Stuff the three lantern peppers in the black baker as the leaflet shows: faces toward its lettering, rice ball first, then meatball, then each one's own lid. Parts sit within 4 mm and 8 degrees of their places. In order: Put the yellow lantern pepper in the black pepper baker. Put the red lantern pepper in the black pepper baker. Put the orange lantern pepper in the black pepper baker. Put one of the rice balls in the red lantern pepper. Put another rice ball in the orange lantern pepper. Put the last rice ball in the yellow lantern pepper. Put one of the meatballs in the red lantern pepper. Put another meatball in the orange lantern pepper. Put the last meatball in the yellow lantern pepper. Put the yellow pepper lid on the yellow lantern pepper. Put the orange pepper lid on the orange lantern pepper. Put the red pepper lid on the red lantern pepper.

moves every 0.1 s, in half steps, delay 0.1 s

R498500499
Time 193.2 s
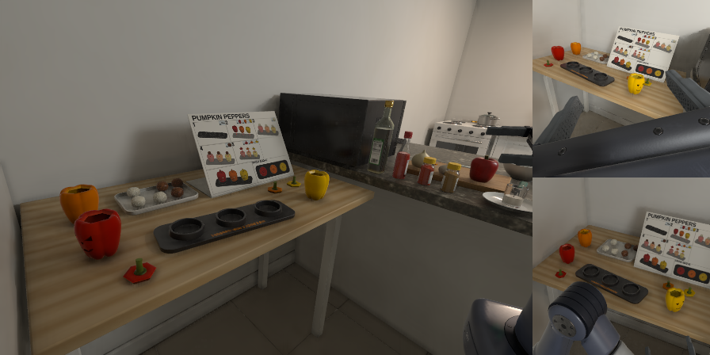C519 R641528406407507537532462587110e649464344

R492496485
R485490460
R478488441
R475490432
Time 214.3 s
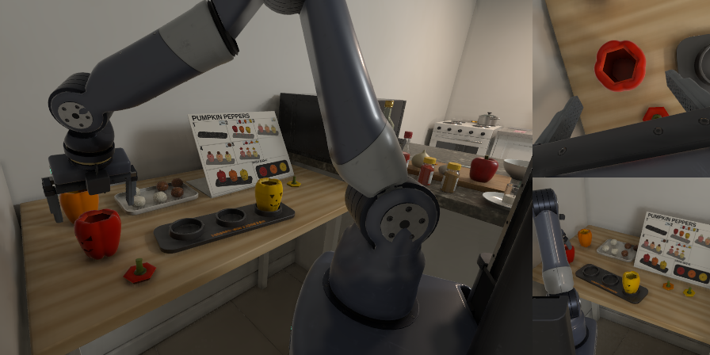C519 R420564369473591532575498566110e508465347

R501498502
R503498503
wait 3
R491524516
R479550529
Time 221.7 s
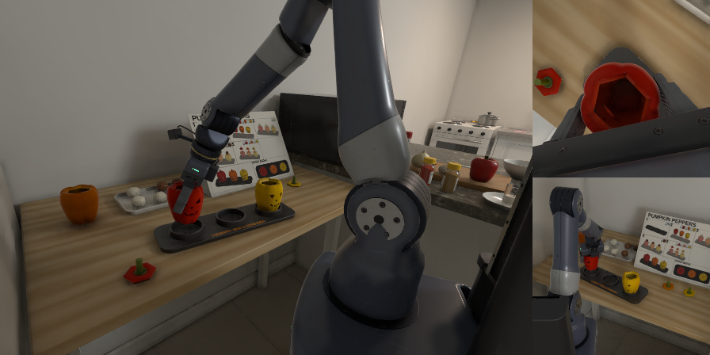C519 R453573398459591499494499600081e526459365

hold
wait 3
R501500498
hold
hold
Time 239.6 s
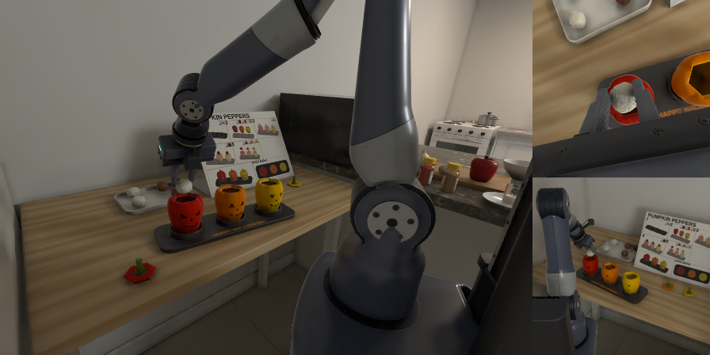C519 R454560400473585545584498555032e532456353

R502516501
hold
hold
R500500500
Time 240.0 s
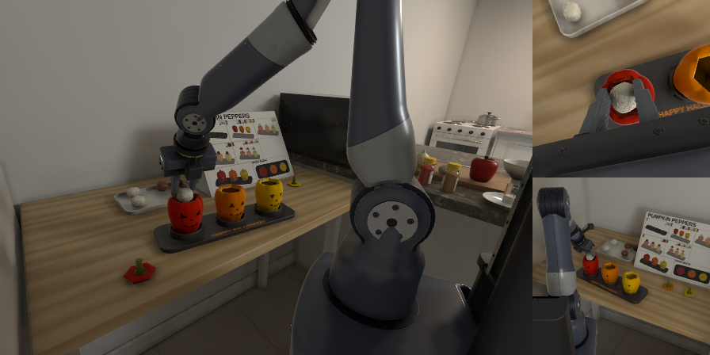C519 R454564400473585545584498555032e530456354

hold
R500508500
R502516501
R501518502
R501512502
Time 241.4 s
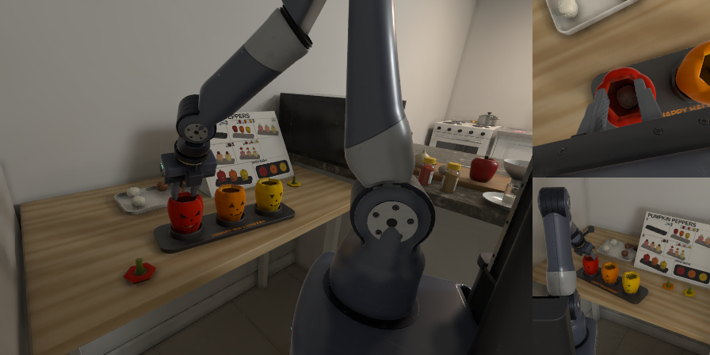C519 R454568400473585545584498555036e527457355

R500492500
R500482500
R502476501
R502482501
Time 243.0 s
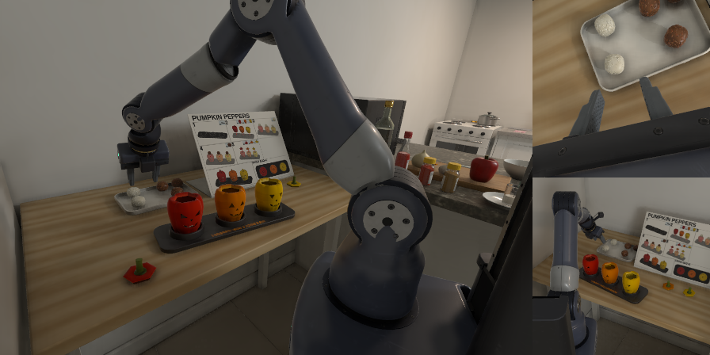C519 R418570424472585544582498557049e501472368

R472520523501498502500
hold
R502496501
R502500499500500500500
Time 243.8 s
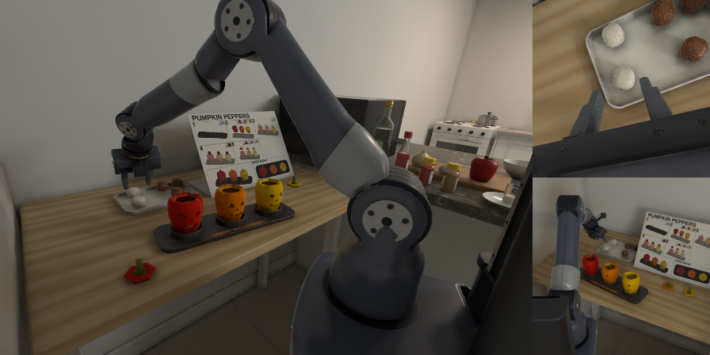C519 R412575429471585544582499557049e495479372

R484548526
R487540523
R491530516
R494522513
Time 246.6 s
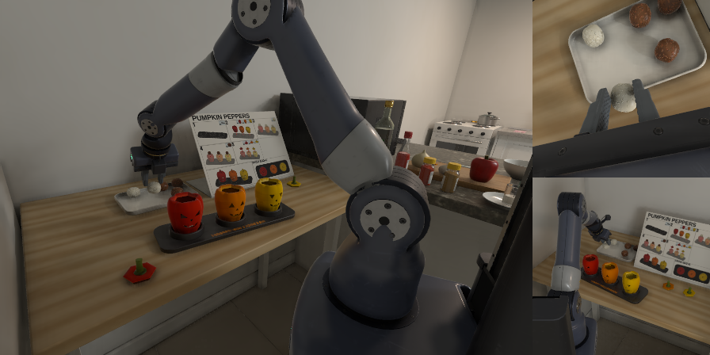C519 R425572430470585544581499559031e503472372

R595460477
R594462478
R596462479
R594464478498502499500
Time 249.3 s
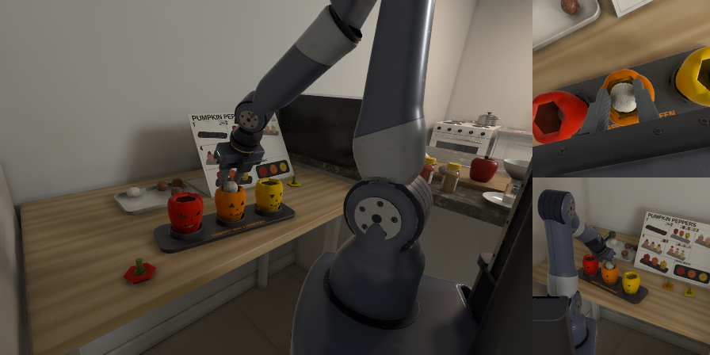C519 R480565417472585545583498555031e543454354

R500514500
R500506500
hold
R500500500
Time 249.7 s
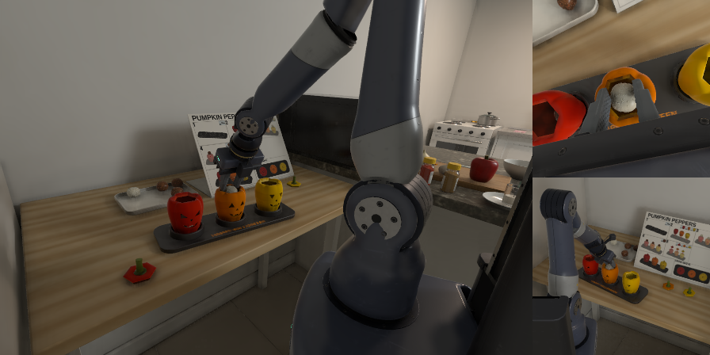C519 R480568417472585544583499555031e540455356

hold
R502500501500500500510
R502500501500500500505
hold
hold
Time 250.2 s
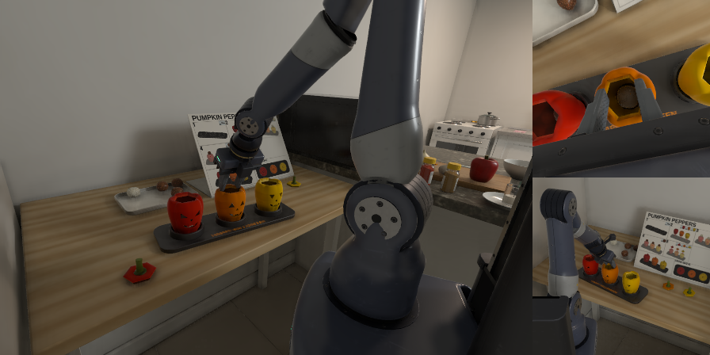C519 R480568417472585544583499555036e540455356

hold
R500496500
R500492500
R500482500
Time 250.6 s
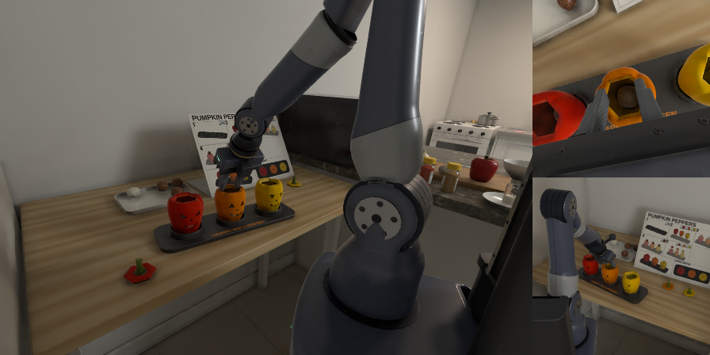C519 R480568417472585544583499555036e541455356

R500476500
R500482500
hold
hold
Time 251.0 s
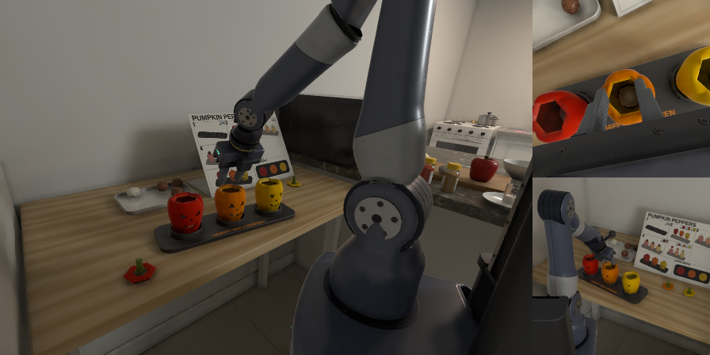C519 R480564417472585544583499555036e543454354

hold
R474486509500498500513
R442474520
R417484527500496500500
R405498532502494501500
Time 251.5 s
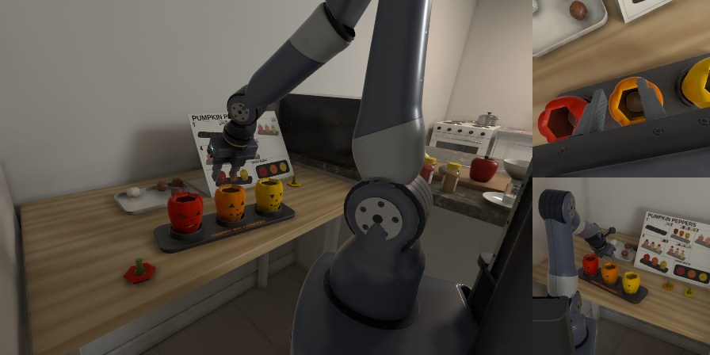C519 R474561419472585544583499556046e541454355

R400508534501494502500
R400510532499496502500
R400512532
R398514532502498501500
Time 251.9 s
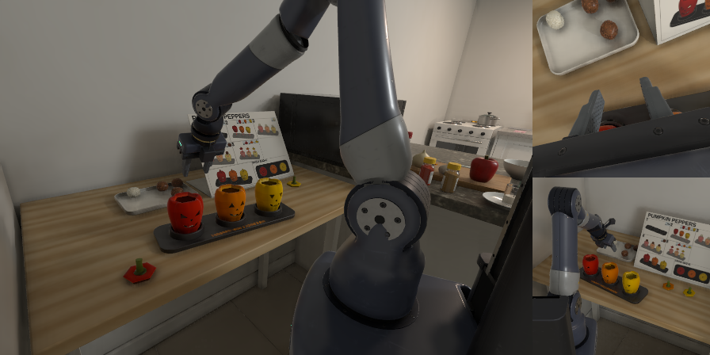C519 R453562426470585543581499559049e525459364

R403516531502496501500
R400516532
R402516535
R402516535
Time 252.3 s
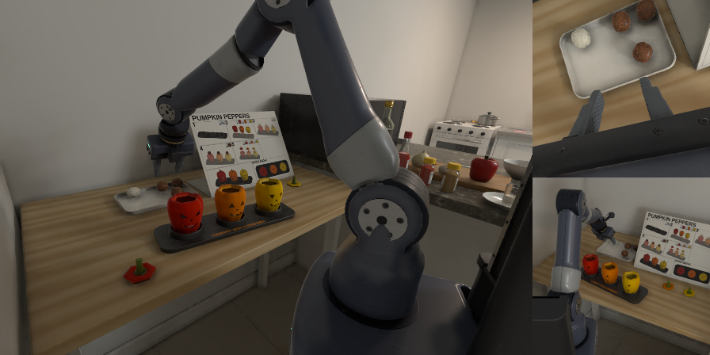C519 R430566434470585543580498560049e509469372

R404518534
R408522535501500502500
R423526533
R444526527501502502500
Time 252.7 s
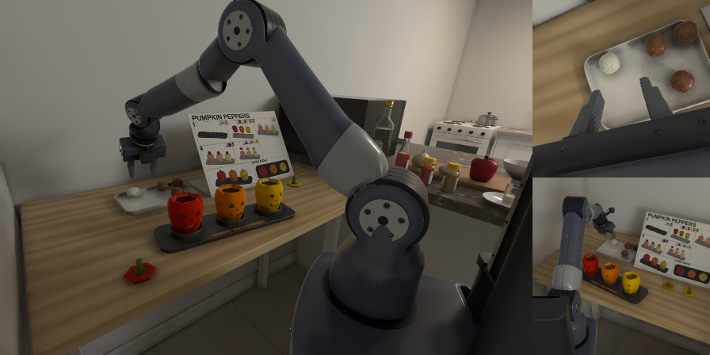C519 R409571441470585543580498560049e493483379

R470516516
hold
R502496501
hold
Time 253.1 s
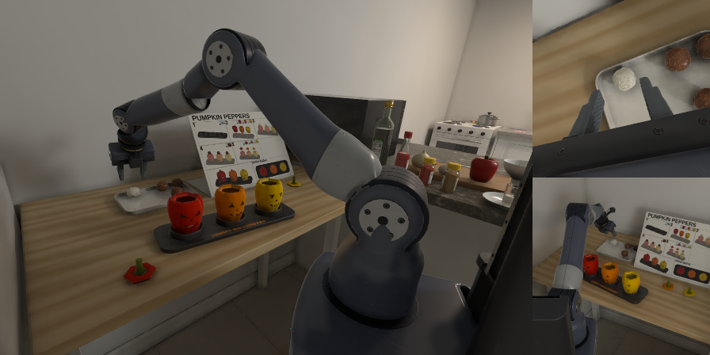C519 R401575445469585543580499559049e487492381

R499502502
R494522513
R487542523
R486546525
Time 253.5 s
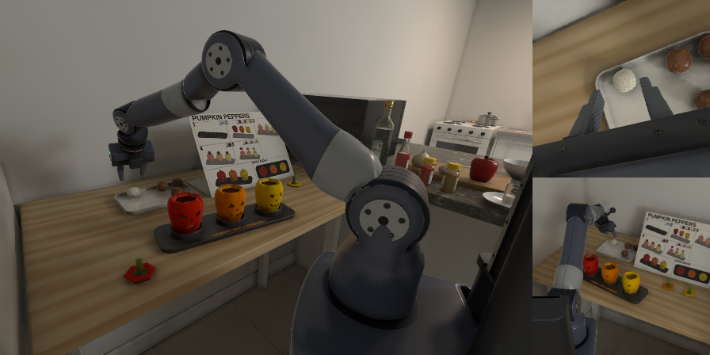C519 R400576446469585544580499559049e486494382

R489536522
R491528516
R492522512
hold
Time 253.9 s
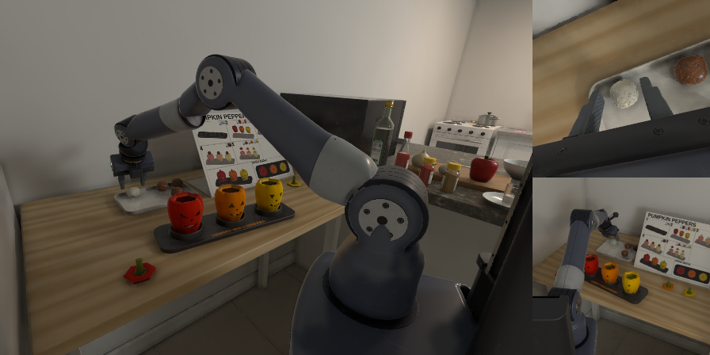C519 R397585451469585543580499559049e483502386

R502502501
hold
hold
hold
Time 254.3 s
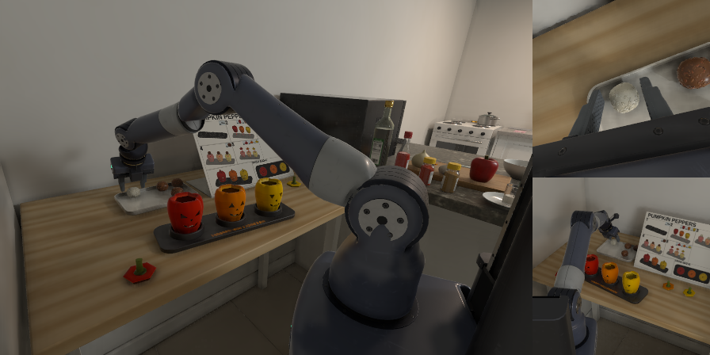C519 R397587452469585544580499559049e482504387

hold
hold
hold
R502498499
hold
hold
R502498499500500500478
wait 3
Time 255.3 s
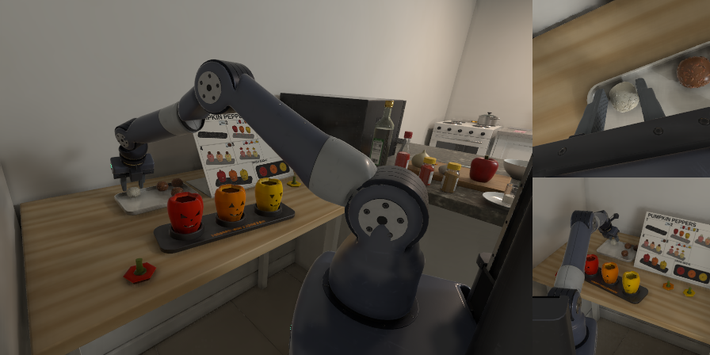C519 R397587452469585544580499559034e482503386

R502494499
R515474498500504500500
R533452495500510500500
R563446492500516500500
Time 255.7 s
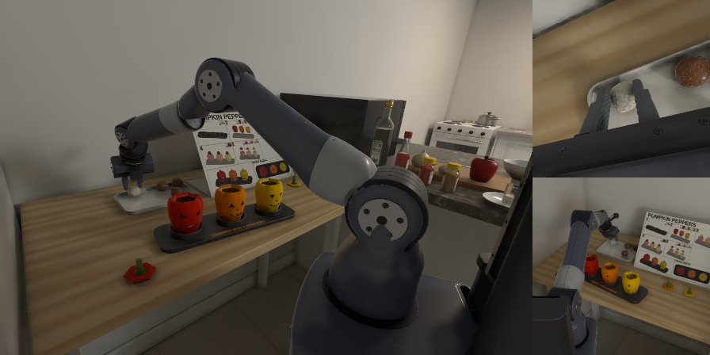C519 R398585452470585544581499558031e483502386

R590454487500520500500
R603462485500524500500
R607468484498526499500
R609472485498526499500
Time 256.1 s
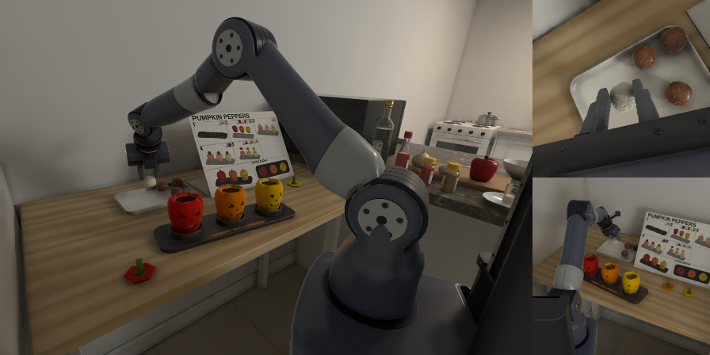C519 R415575449476584548589499546031e493485382

R611474486501526498500
R609474485501526498500
R612474484500528500500
R613474484498530499500
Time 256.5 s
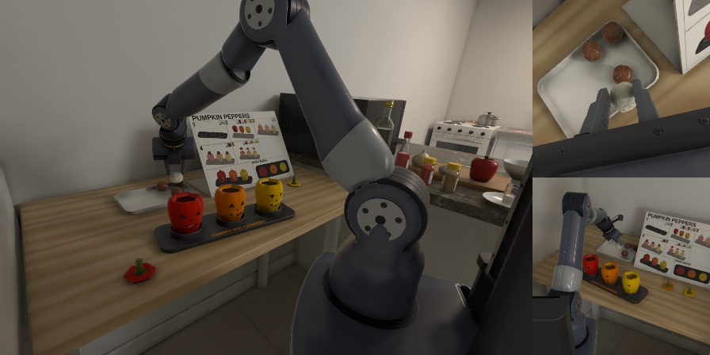C519 R438569445485584552596499529031e506472376

R612476484499530498500
R612476484501530498500
R612474484500532500500
R612474484500534500500
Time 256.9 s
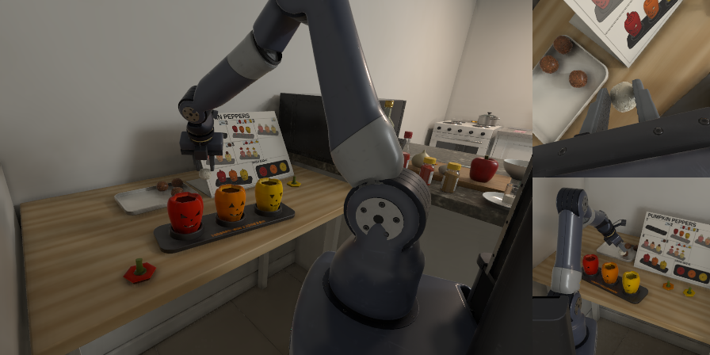C519 R462564442497584554600500507031e519463370

R612476484499534498500
R612478482499534498500
R612482482501536498500
R603490483501536498500
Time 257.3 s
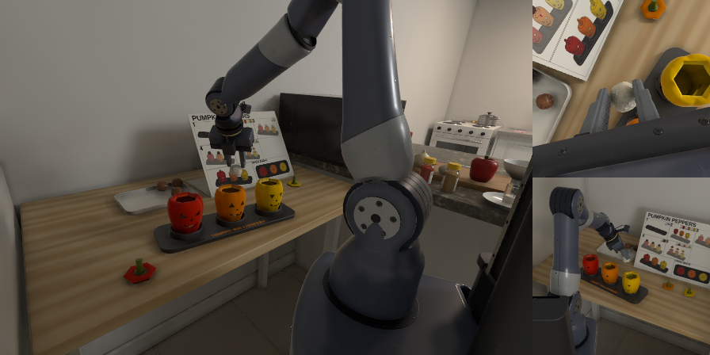C519 R486558438510584553598500482031e532457363

R594500485500534500500
R570514490500526500500
R544526494499518498500
R520530498499510498500
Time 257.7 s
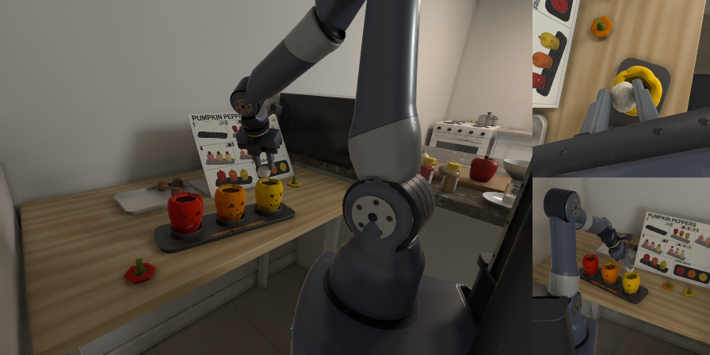C519 R506558434522584549591500460031e540455359

R507528498
R502516501
R500504500
hold
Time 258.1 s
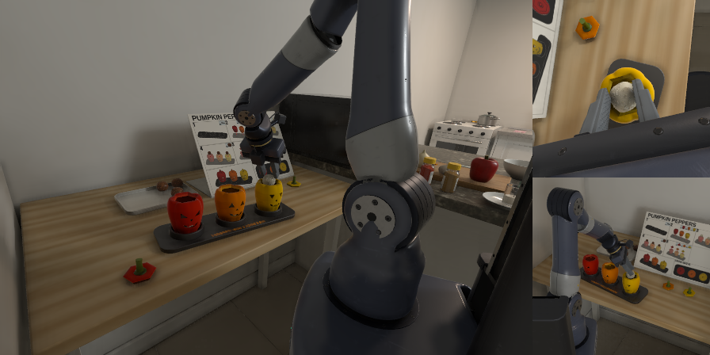C519 R508564434525584548590499456031e537456362

hold
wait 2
R499500502
R499502502
hold
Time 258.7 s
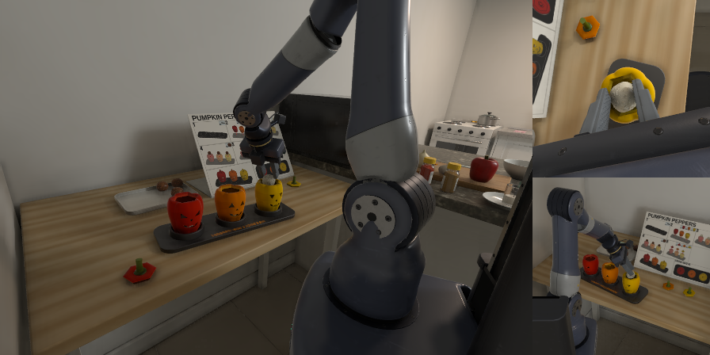C519 R508564434525584548590499456031e537456362

hold
hold
R502508501
R504516501
R503518503
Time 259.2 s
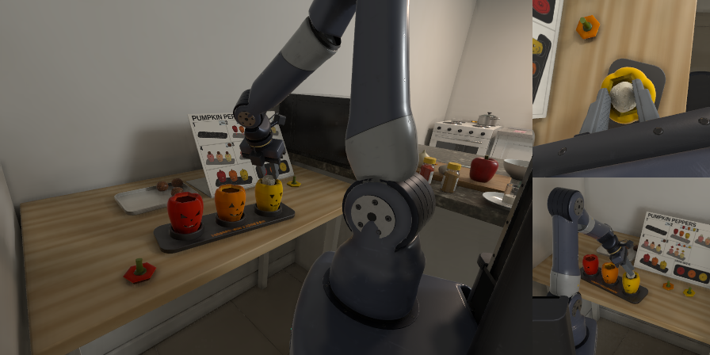C519 R508565434525584548590499456031e536456363

R502514501
hold
hold
hold
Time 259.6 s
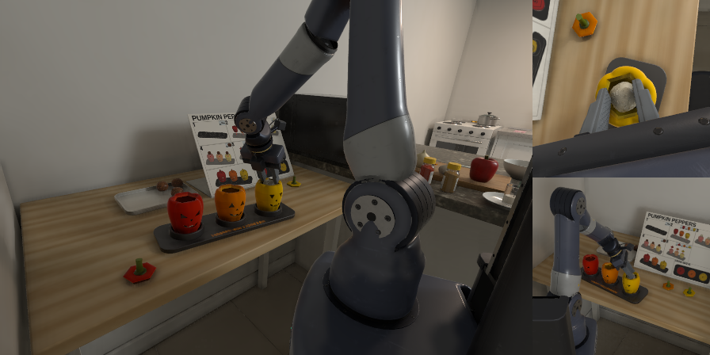C519 R509568434525584548590499456031e535457364

R502500501500500500510
R502500501500500500504
hold
hold
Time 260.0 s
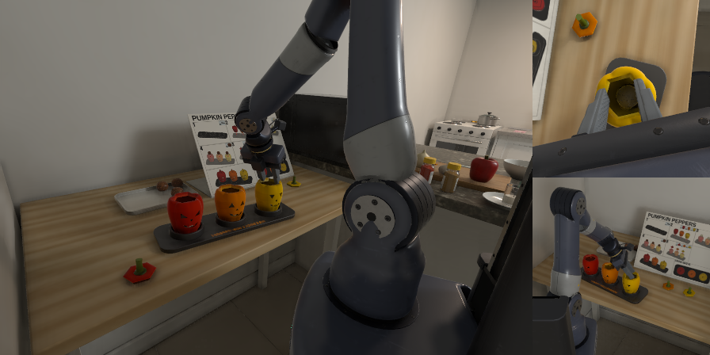C519 R509568434525584548590499456035e535457364

R500498500
R500494500
R500488500
R500478500
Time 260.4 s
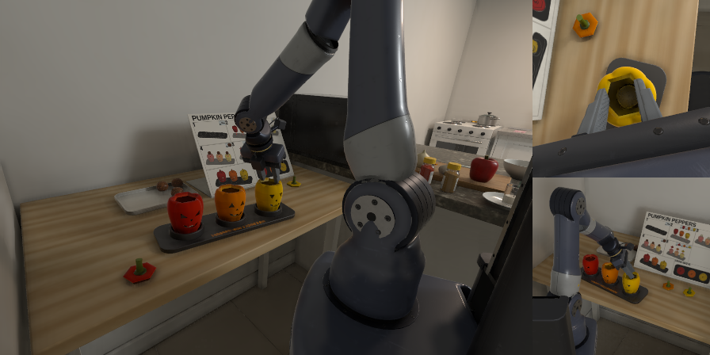C519 R509567434525584548590499456035e535457364

R500478500
hold
hold
hold
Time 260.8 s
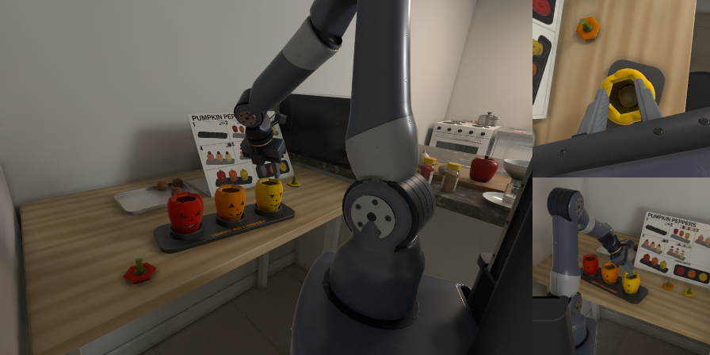C519 R509564434525584548590499456035e537456362

R470488503502490499514
R435478507507480498500
R409488510507474498500
R395504510507470498500
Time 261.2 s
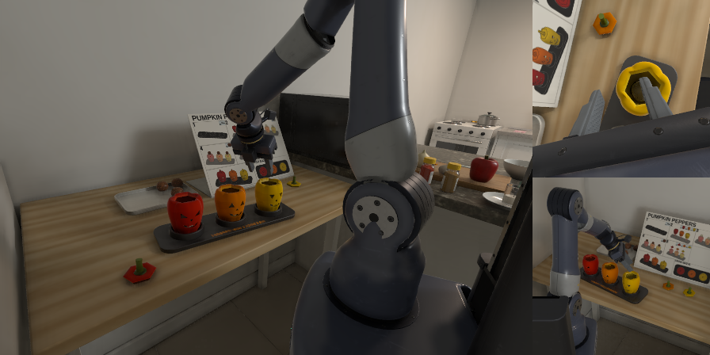C519 R499561435521582553594499465049e535456362

R390514511509470498500
R388518510511472499500
R392520511510474501500
R392520511508474500500
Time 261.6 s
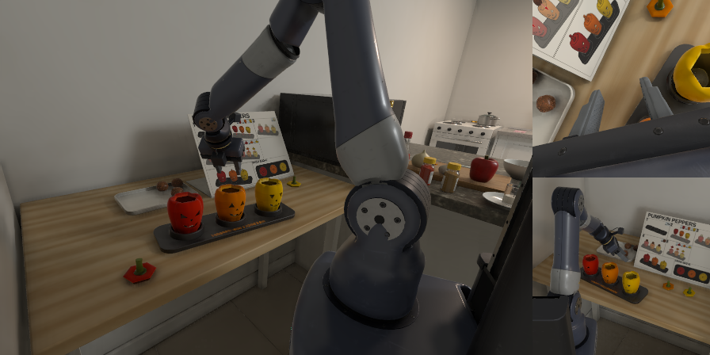C519 R475565438510578561599499486049e523461366

R392522511508476500500
R392522511510476501500
R391524515510478501500
R399526517510480503500
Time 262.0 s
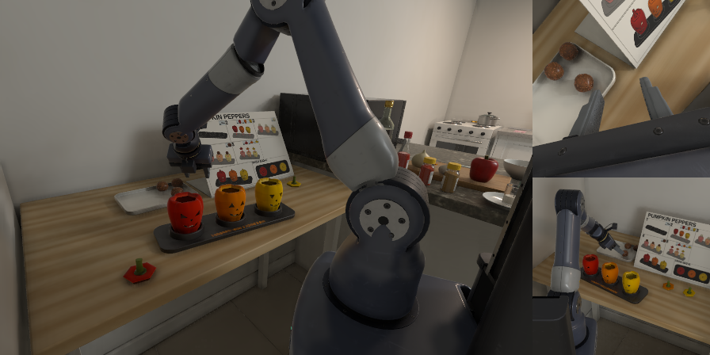C519 R450570441498574567600499504049e509468370

R416530521508484502500
R438528525508490502500
R468516517
R492504506
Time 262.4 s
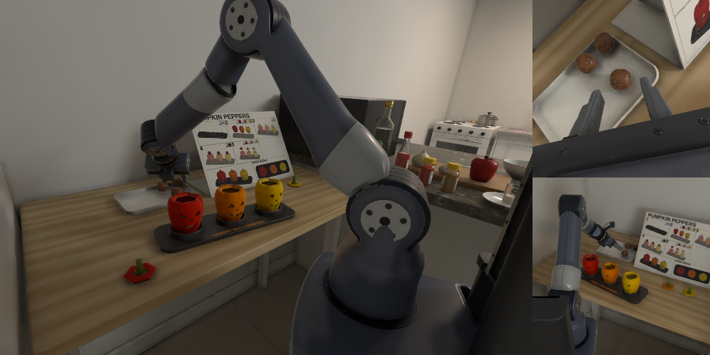C519 R434576445492570571599499513049e497478374

hold
hold
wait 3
R504498499
hold
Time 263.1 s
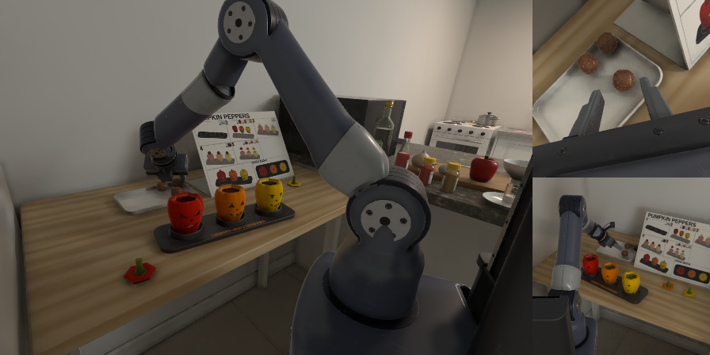C519 R433576446491570571599499513049e496479374

hold
hold
R498516520500502500500
R495534538500504500500
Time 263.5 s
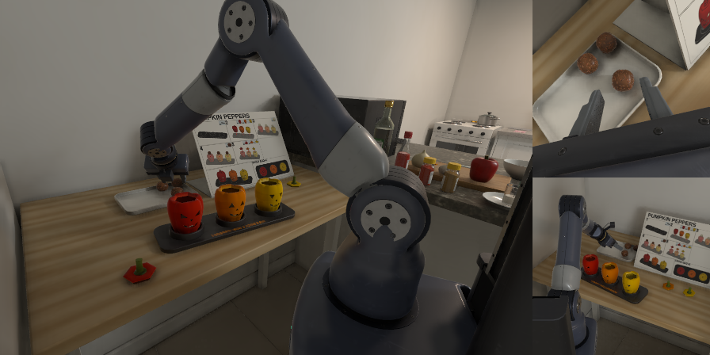C519 R433576446491570571599499513049e496479374

R494540540
R496532534
R498524527
R501516519
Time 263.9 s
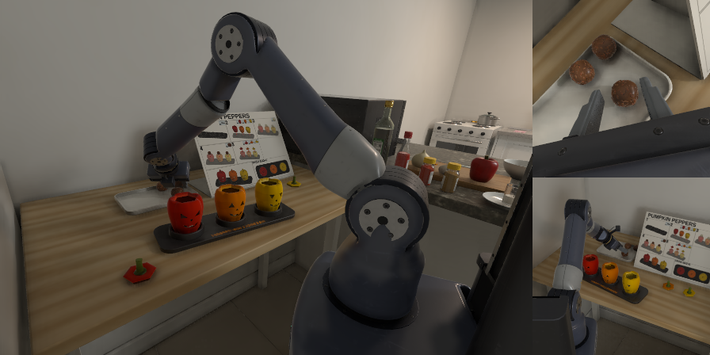C519 R432585454492570571599499511049e492486380

R501508511
hold
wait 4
R501498498
hold
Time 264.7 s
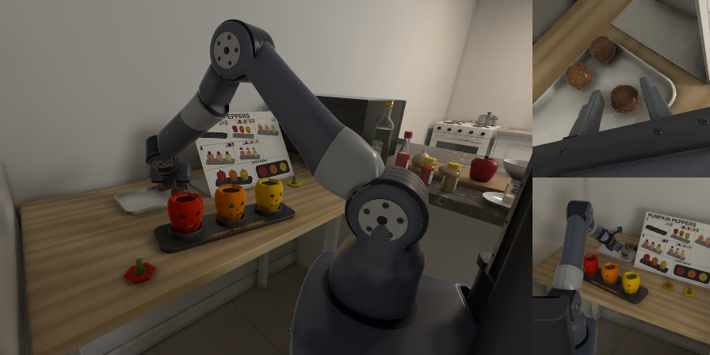C519 R432586456492570571599499512049e491488382

hold
hold
R502498499500500500478
hold
hold
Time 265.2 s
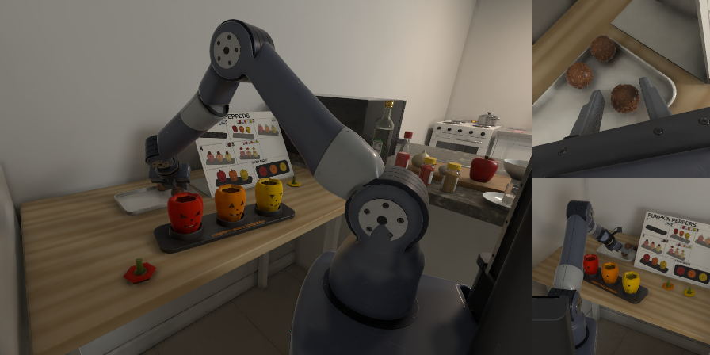C519 R432586456492570571599499512043e491488382

hold
hold
hold
R504486495
R506462487500498500500
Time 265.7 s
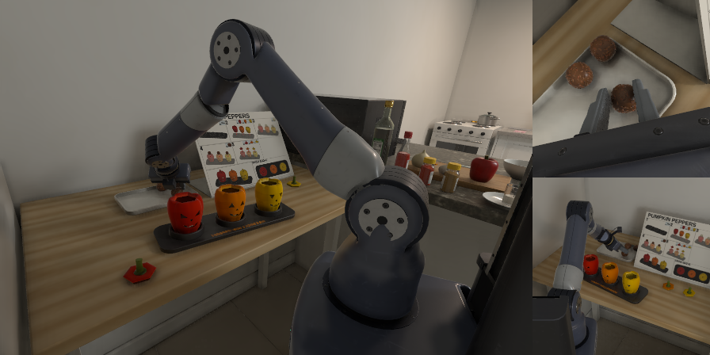C519 R432586456492570571599499512031e491488382

R514446469500492500500
R524440447500488500500
R532440430500486500500
R536448423500484500500
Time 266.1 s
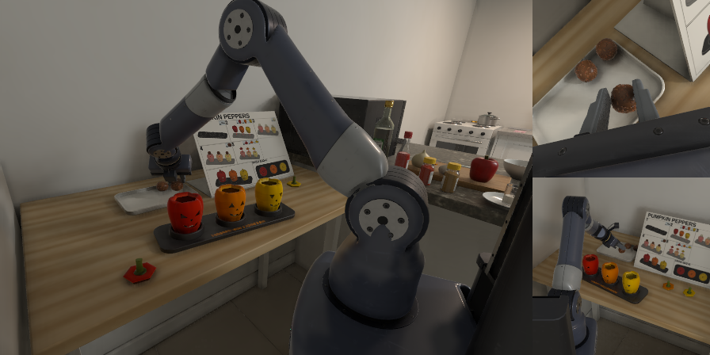C519 R434576449488570571599499517031e497479376

R537452419500482500500
R537454419498482499500
R536454415498482499500
R536458415500482500500
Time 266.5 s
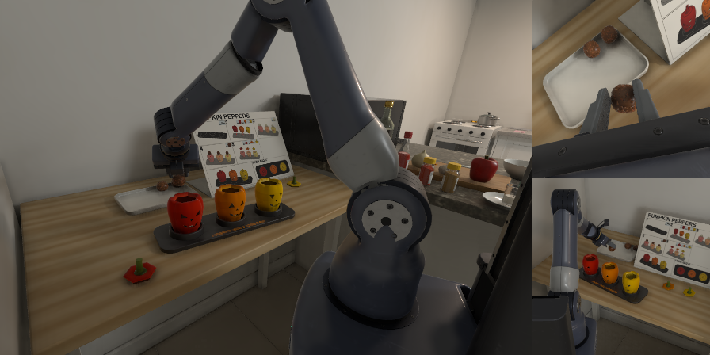C519 R442565432479570569595499530031e510466365

R538460415500480500500
R538464415498480499500
R535478419498480499500
R531494426500480500500
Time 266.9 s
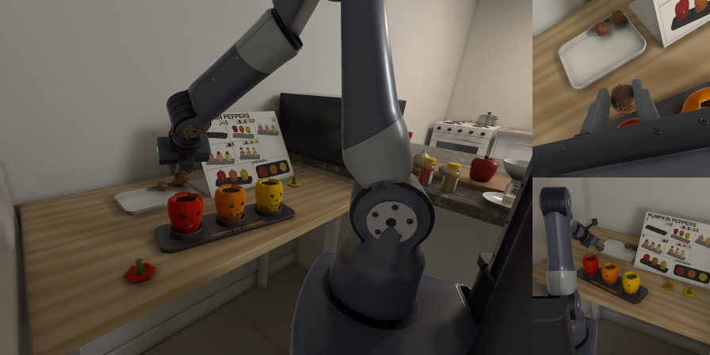C519 R449556413469570565590499544031e526458355

R524510442500484500500
R514528467498490499500
R507534485498494499500
R504532495
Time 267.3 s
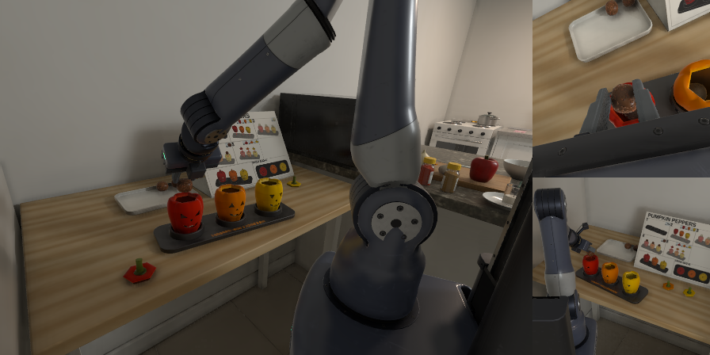C519 R455558400462570560584499554031e533455351

R501520498
R502510501
hold
hold
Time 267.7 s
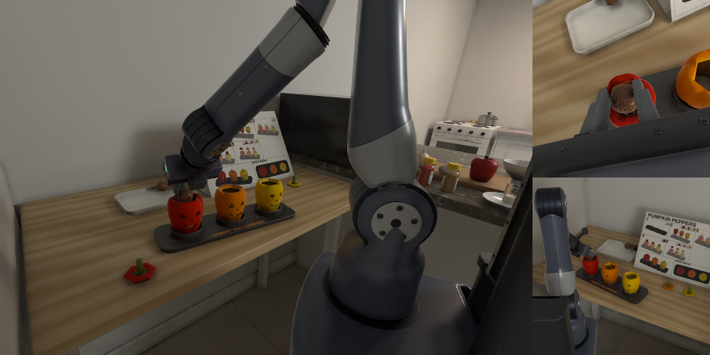C519 R455563399461570560584499555031e530456351

hold
hold
R499498502
R499498504
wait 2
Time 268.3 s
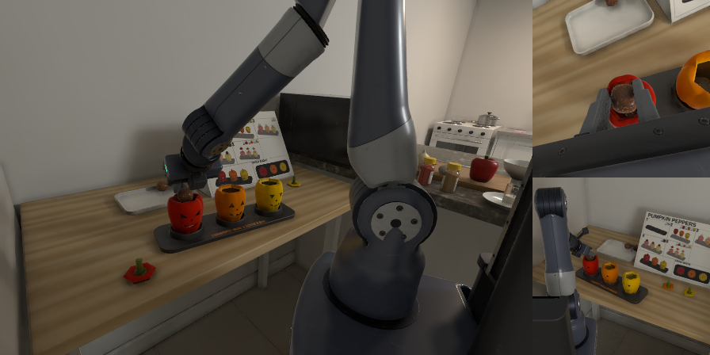C519 R455563400461570560584499555031e530456352

R502500501
hold
R502502501
R500512500
R500522500
R501524498
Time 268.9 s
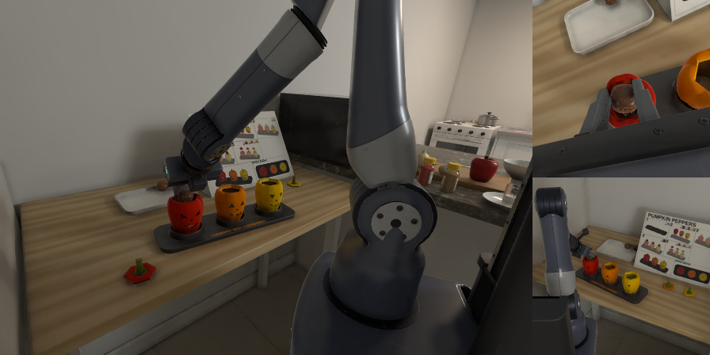C519 R455565400461570560584499555031e529457352

R501518498
R500510500
hold
hold
